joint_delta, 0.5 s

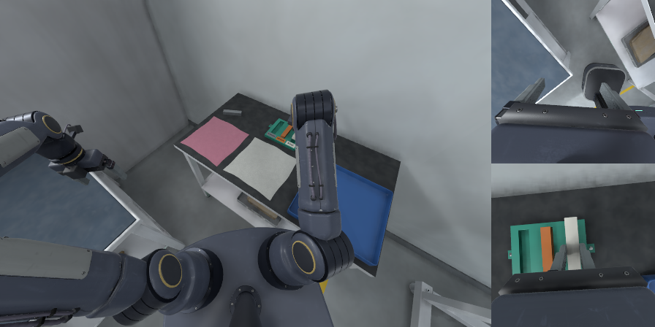R joints -8 57 -41 72 -2 28 35, 644 -414 830, 34 -34 -88, -71 -71 0, 24. L joints 16 8 -6 97 -19 68 -16, 384 411 991, 0 0 -100, 0 -100 0, 110. Torso joints 472. Base. Camera 43 -11 1474, 55 -9 -83, -17 -99 0

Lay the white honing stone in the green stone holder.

R507519503499503483505476 B500500500
